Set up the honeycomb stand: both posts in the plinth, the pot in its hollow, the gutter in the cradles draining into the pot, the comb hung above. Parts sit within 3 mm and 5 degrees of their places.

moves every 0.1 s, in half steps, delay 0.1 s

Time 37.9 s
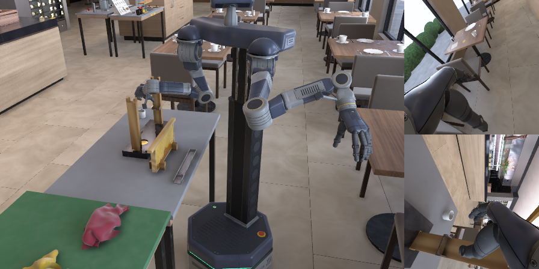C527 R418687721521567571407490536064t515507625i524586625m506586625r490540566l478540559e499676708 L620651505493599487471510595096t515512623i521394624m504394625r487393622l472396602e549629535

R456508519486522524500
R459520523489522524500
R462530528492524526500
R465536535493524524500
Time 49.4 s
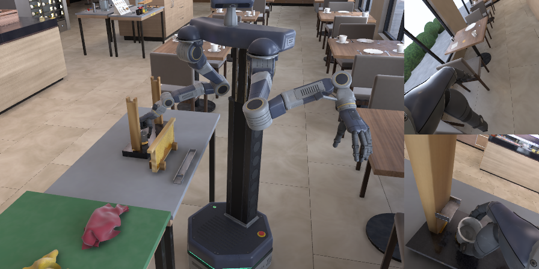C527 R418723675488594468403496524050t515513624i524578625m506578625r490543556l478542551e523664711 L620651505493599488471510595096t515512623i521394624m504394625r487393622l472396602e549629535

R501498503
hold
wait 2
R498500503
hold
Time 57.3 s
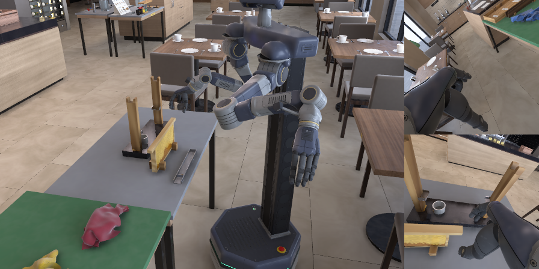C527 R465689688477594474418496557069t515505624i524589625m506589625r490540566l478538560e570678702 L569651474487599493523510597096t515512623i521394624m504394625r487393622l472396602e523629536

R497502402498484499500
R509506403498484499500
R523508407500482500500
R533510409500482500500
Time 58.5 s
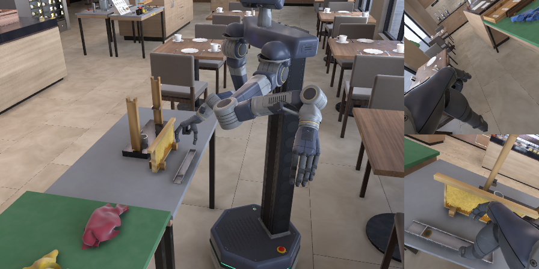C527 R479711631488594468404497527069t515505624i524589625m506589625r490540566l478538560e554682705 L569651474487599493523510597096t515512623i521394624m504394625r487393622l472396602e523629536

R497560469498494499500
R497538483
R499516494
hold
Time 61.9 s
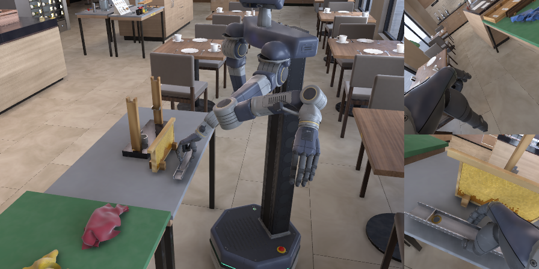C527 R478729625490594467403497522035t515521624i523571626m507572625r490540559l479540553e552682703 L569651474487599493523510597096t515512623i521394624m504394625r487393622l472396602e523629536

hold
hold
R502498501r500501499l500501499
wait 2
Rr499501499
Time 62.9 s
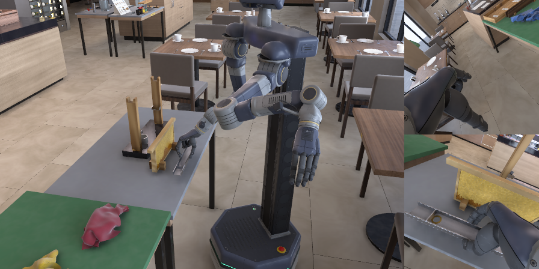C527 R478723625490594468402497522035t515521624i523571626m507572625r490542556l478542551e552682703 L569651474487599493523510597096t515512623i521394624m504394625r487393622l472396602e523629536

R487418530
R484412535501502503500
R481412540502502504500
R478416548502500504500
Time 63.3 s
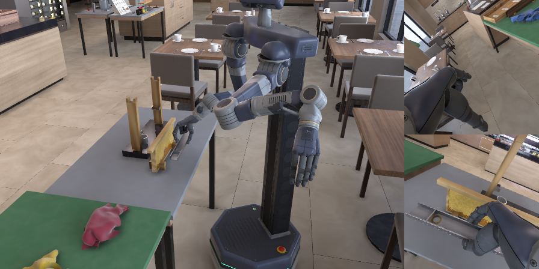C527 R474705632487594468403495523035t515521624i523571626m507572625r490542556l478542551e553682703 L569651474487599493523510597096t515512623i521394624m504394625r487393622l472396602e523629536

R474424554502500504500
R469432561501500506500
R465440571503500507500
R464450577503500507500
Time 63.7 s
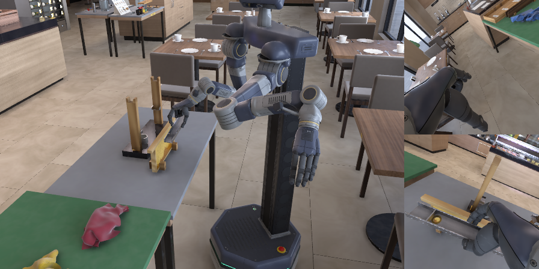C527 R467689644484594470403491523035t515521624i523571626m507572625r490542556l478542551e553682701 L569651474487599493523510597096t515512623i521394624m504394625r487393622l472396602e523629536

R463458578503500507500
R460462579503502507500
R459468581504502508500
R460474582504500508500
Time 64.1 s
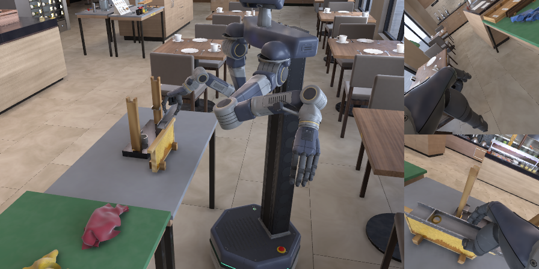C527 R458680662479594472404486523035t515521624i523571626m507572625r490542556l478542551e552683697 L569651474487599493523510597096t515512623i521394624m504394625r487393622l472396602e523629536

R460486582503500507500
R462504580503502507500
R465530575503502507500
R470552564503502507500
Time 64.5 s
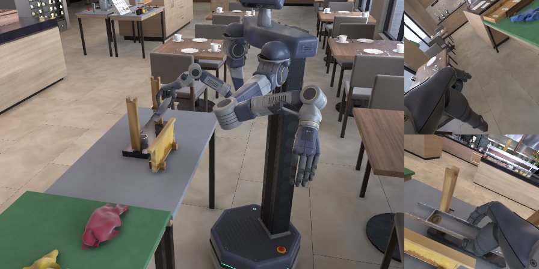C527 R449679679475593474405480523035t515521624i523571626m507572625r490542556l478542551e549683693 L569651474487599493523510597096t515512623i521394624m504394625r487393622l472396602e523629536

R475566553503502507500
R477570542t502514497i500493498m499493498r500501499
R475560531
R471538522
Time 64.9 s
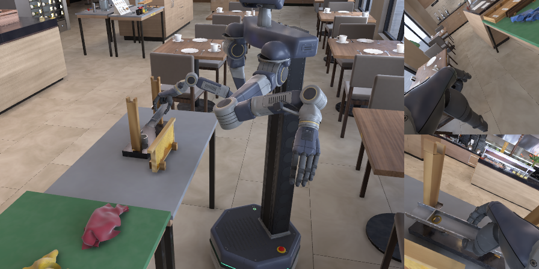C527 R443694690472593476405477523035t515521624i524571625m506571625r490542556l478542551e554683693 L569651474487599493523510597096t515512623i521394624m504394625r487393622l472396602e523629536

R474520514501500503500
R480508508
R489500505
hold
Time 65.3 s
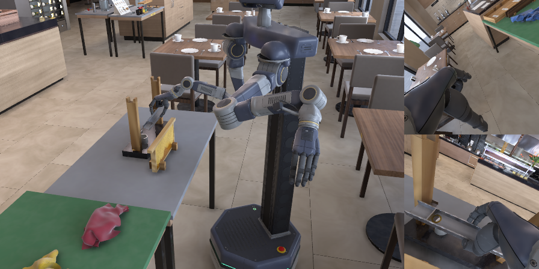C527 R437698692471593476406476523035t516521624i524571625m506571625r490543556l478542551e550683692 L569651474487599493523510597096t515512623i521394624m504394625r487393622l472396602e523629536

hold
hold
hold
R494500501501498498500
R488502504504498498500
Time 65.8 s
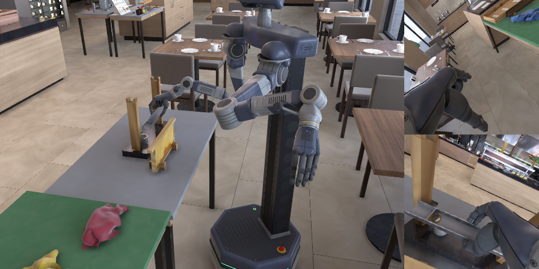C527 R437698692471593476406476523035t516521624i524571625m506571625r490543556l478542551e549683692 L569651474487599493523510597096t515512623i521394624m504394625r487393622l472396602e523629536

R476500508504498498500
R467500510
R463500512
R463500512
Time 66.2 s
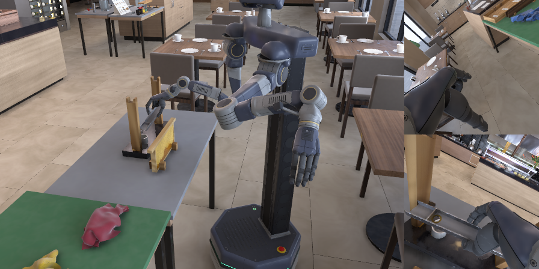C527 R431698693473594478405477521035t516521624i524571625m506571625r490543556l478542551e543684690 L569651474487599493523510597096t515512623i521394624m504394625r487393622l472396602e523629536

R465500513
R468500512e461496486
R478506507
R492512502
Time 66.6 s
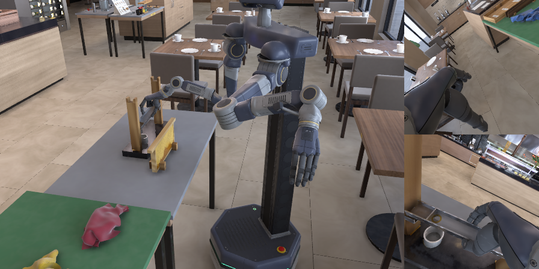C527 R423699696473594478405477521035t516521624i524571625m506571625r490543556l478542551e534683688 L569651474487599493523510597096t515512623i521394624m504394625r487393622l472396602e523629536

R502514504
R506512502
R506506502498500499500
R506502502499500494500
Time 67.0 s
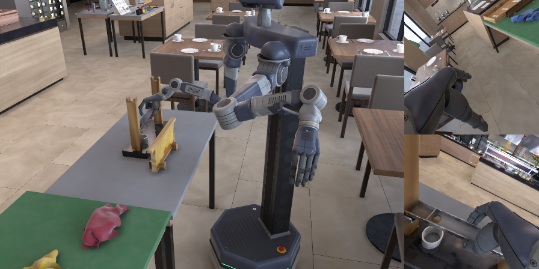C527 R422702696473594478405477521035t516521624i524571625m506571625r490543556l478542551e534683688 L569651474487599493523510597096t515512623i521394624m504394625r487393622l472396602e523629536

R503502502496502488500
R499504502495502482500
R495504504496500481500
R495504504495500482500
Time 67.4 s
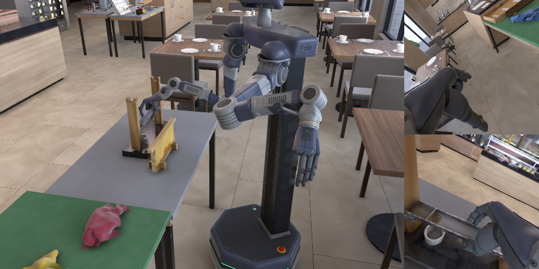C527 R423703695481595475403486522035t516521624i524571625m506571625r490543556l478542551e530683687 L569651474487599493523510597096t515512623i521394624m504394625r487393622l472396602e523629536

R498506503497502486500
R499504504498502492500
R501502503499500494500
hold
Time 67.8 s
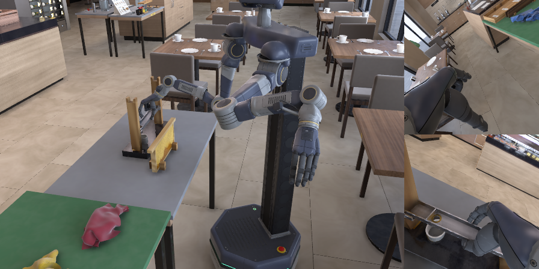C527 R422704696491596473403497523035t516521624i524572625m506571625r490543556l478542551e524682686 L569651474487599493523510597096t515512623i521394624m504394625r487393622l472396602e523629536

hold
Rt500510498i499495499m500495498
Rt500503500i500498500m500498500
Rt500499500i500501500m500501500
Rt500498500i500502500m500502500
R502502501t500497500i500503500m500504500
Rt500496500i500504500m500504500
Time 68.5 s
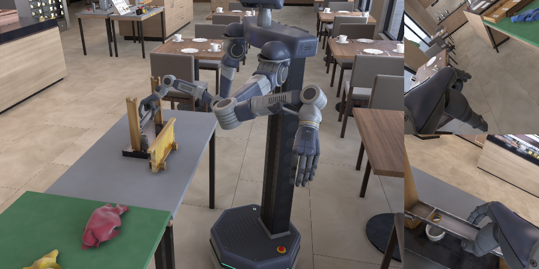C527 R422705696492596473403498523039t516519624i524573625m506573625r490543556l478542551e523681686 L569651474487599493523510597096t515512623i521394624m504394625r487393622l472396602e523629536

Rt500494500i500507500m500507500r500499504l501498502
Rm500506500r500499503l501497503
Rr500498507l500498505
Rr500499504
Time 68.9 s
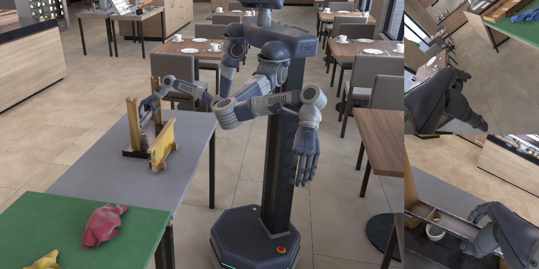C527 R422705696492596473403498523051t516514624i524580625m506580625r490542558l479540553e523681686 L569651474487599493523510597096t515512623i521394624m504394625r487393622l472396602e523629536

Rt499499500l500500503
R501492503r500500502
R502482501r500500502l501500502
R503468499r500500502
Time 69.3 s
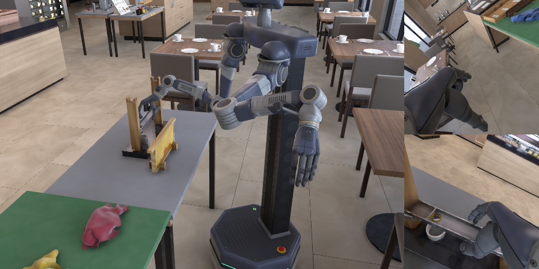C527 R422704696492596473403498523054t515512624i524581625m506581625r490541563l478539557e523681686 L569651474487599493523510597096t515512623i521394624m504394625r487393622l472396602e523629536

R505456496r500500502l501500502
R511452483
R520454466l500500501
R531458446
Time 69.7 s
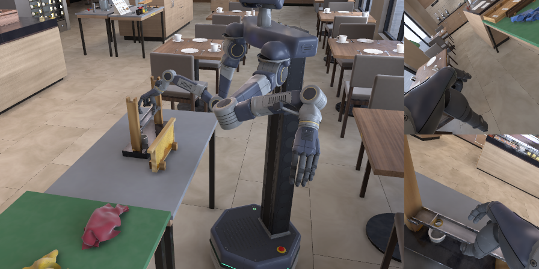C527 R423696694492596473403498523054t515512624i524581625m506581625r490541565l479539559e521681686 L569651474487599493523510597096t515512623i521394624m504394625r487393622l472396602e523629536

R538464432
R541472427
R543478423
R545486422
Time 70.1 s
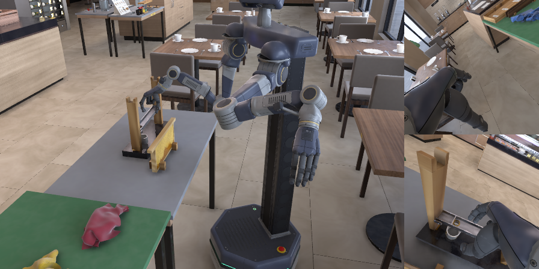C527 R431688679491596474403498523054t515512624i524581625m506581625r490541566l479539560e526682685 L569651474487599493523510597096t515512623i521394624m504394625r487393622l472396602e523629536

R545496422499500502500
R543506423
R542512425
R540518428500498500500
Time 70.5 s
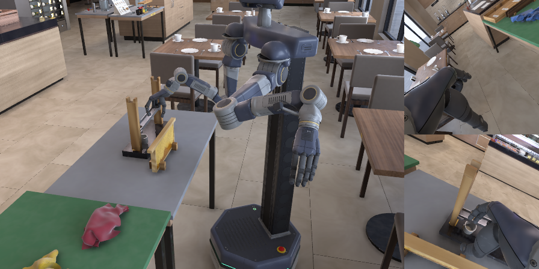C527 R441687661490596473403497523054t515512624i524581625m506581625r490541566l479539560e533683686 L569651474487599493523510597096t515512623i521394624m504394625r487393622l472396602e523629536

R536522435
R526518453
R516510472
R508504488500500500500
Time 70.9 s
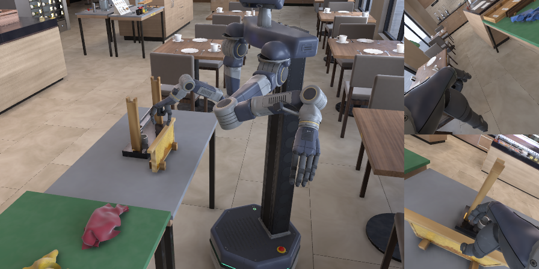C527 R448691647490596474403497523054t515512624i524581625m506581625r490541566l479539560e537684688 L569651474487599493523510597096t515512623i521394624m504394625r487393622l472396602e523629536

R504502498
hold
hold
R502510504t500504500i500496500m500496500
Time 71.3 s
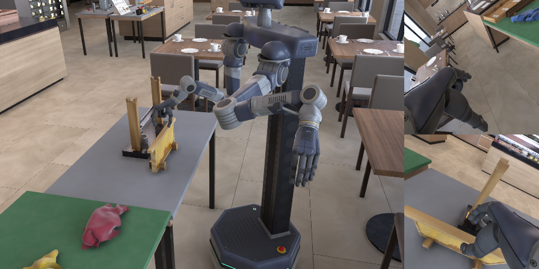C527 R449691645490596474403496523054t515512624i524581625m506581625r490541566l479539560e538684688 L569651474487599493523510597096t515512623i521394624m504394625r487393622l472396602e523629536

R502522504t500505500i500495500m500495500
R501534506t500505500i500495500m500495500
R499540504t500504500i500495500m500495500
R501540503t500504500
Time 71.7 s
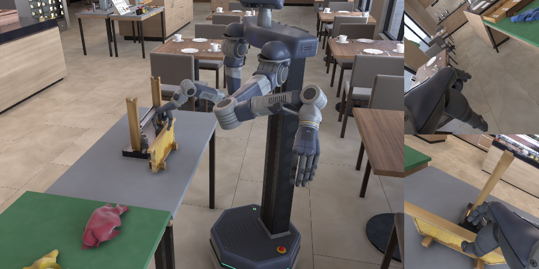C527 R449697646491596474403497523044t515517624i524576625m506576625r490541566l479539560e540684690 L569651474487599493523510597096t515512623i521394624m504394625r487393622l472396602e523629536

R501532503t500502500i499499500m500499500
R502522504t501507499i499497500m500497499r500500499l500500498
R502514504t500501500i500499500m500499500r500500501l501500500
R502508501t500506499i500497499m500496499r500500499l500500499
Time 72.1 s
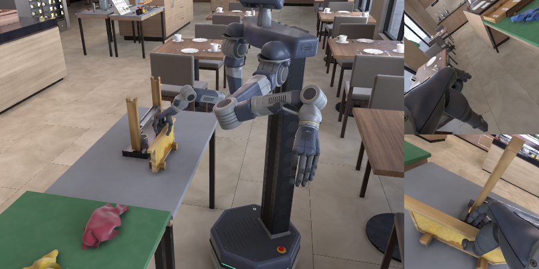C527 R449704646491596474403497523035t515522624i523572625m506572625r490541565l478539559e542684692 L569651474487599493523510597096t515512623i521394624m504394625r487393622l472396602e523629536

Rt500498500i500501500m500501500r500500501l500500501
hold
Rm500502501
Rt500503500i500497500m500497500
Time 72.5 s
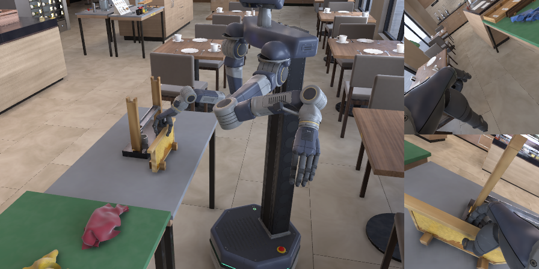C527 R449705646491596474403497523036t515521624i523572625m506573625r490540566l478539559e543684693 L569651474487599493523510597096t515512623i521394624m504394625r487393622l472396602e523629536

Ri500496500m500496500
Rt500504500i500496500m500495500
Rt500503500i500496500m500496500
Rt500503500i500496500m500496500
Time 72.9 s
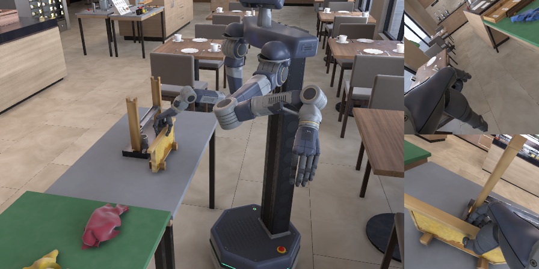C527 R449705646491596474403497523028t515525624i523568625m506568625r490540566l478539560e543684693 L569651474487599493523510597096t515512623i521394624m504394625r487393622l472396602e523629536

Ri500496500m500496500
Rt499503500i500496500m500496500
Rt499503500i500501500m500501500
Rt500499500i500499500m500499500
Rt501511497i499494498m500494498r500500499l501500499
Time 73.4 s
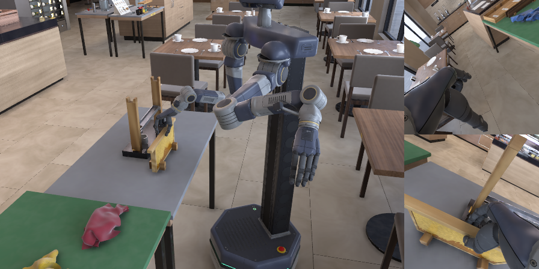C527 R449705646490596474403497523023t515528624i524565625m506565625r490540566l478539560e543684693 L569651474487599493523510597096t515512623i521394624m504394625r487393622l472396602e523629536

Rt502523492i498486496m500487495r500500497l501500497
Rt503531487i498483494m499484493
Rr500500497l501500497
R502492504t503530488i498484494m499484493r500500497l501501497
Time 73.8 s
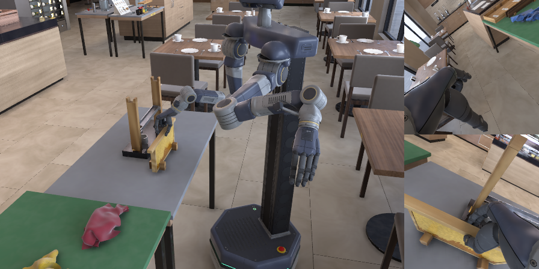C527 R449705646491596474403497523018t515530623i523563625m506563625r490540563l479539557e543684693 L569651474487599493523510597096t515512623i521394624m504394625r487393622l472396602e523629536

R502482504
R501468503r500500497l500500498
R500454500t504531487m499485493l500500498
R502444501r500501497l500500498
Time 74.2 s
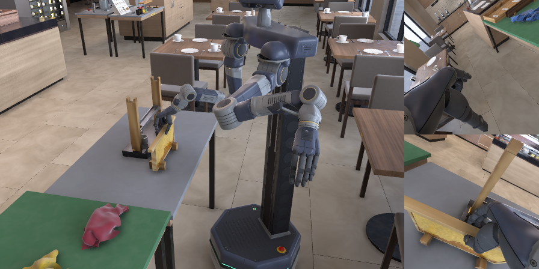C527 R449701646491596474403497523018t515530624i523563625m506563625r490540560l479539554e542684692 L569651474488599493523510597096t515512623i521394624m504394625r487393622l472396602e523629536

R502446504
R501460503
R501476503r499501498l500501499
R501484503
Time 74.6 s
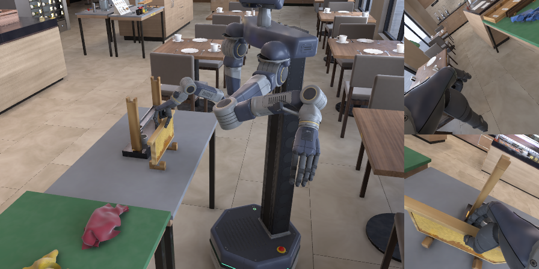C527 R449693646491596474403497523018t515530624i523563625m506563625r490541558l479540552e539684689 L569651474487599493523510597096t515512623i521394624m504394625r487393622l472396602e523629536

R502490504
hold
Rr500501499l500501499
R502492504
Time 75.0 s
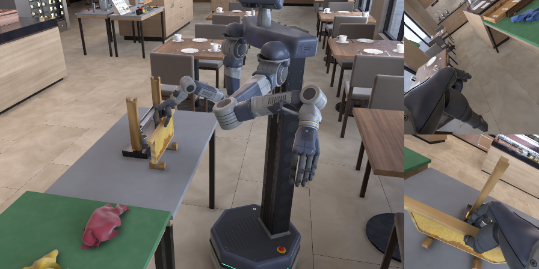C527 R449692646491596474403497523018t515530624i523563625m506563625r490542556l478541551e538684689 L569651474487599493523510597096t515512623i521394624m504394625r487393622l472396602e523629536

R499486509
R495476518
R489460536499500497500
R484448549
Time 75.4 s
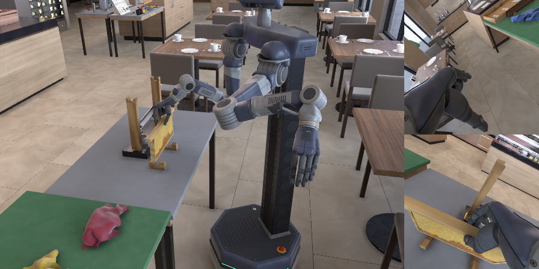C527 R448689648491596474403497523018t515530624i523563625m506563625r490543556l478542550e537684688 L569651474487599493523510597096t515512623i521394624m504394625r487393622l472396602e523629536

R485440562
R488438573
R492444581499502502500
R495450583
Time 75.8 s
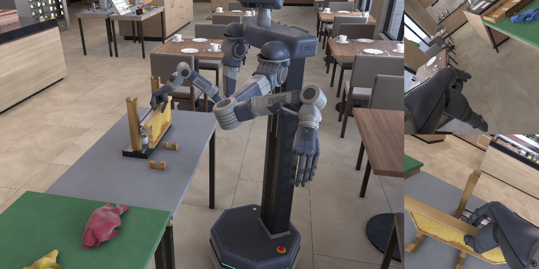C527 R444677662492596474403498523018t515530624i523563625m506563625r490543556l478542550e530683685 L569651474487599493523510597096t515512623i521394624m504394625r487393622l472396602e523629536

R497454584498502503500
R497450582
R495442576501502503500
R491434568
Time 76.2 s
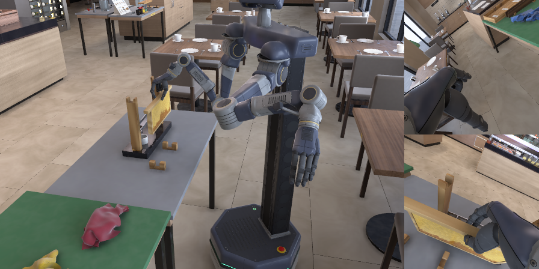C527 R443668680489596473403496524018t514530624i523563625m506563625r490543556l478542550e523681684 L569651474487599493523510597096t515512623i521394624m504394625r487393622l472396602e523629536

R485436555499500502500
R481444543
R477462531500502500500
R478480519
